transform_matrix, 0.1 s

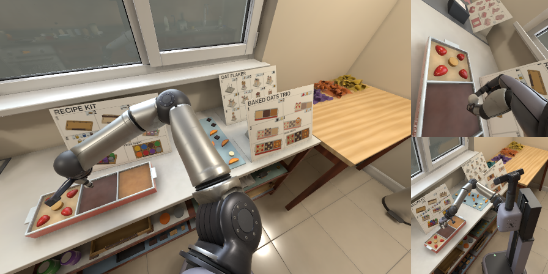R 568 -126 99, -1 0 -100, 100 -7 -1, 10, tips 13 24 105, 13 55 105, 6 37 54, -8 35 48. Base. Head -67 45. Camera 82 -77 573, 27 -65 -71, -92 -38 0
matrix: 0.065 0.998 -0.006 0.568 0.998 -0.065 -0.004 -0.126 -0.004 -0.006 -1.000 0.099; gripper: 0.010; thumb: 0.013 0.024 0.105; index: 0.013 0.055 0.105; middle: 0.006 0.037 0.054; ring: -0.008 0.035 0.048
base: 0.000 0.000 0.000
head: -1.177 0.788

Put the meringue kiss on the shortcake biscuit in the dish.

matrix: -0.109 0.994 0.001 0.611 0.994 0.109 -0.001 -0.075 -0.001 0.001 -1.000 0.100; gripper: 0.000; thumb: 0.013 0.030 0.103; index: 0.013 0.049 0.104
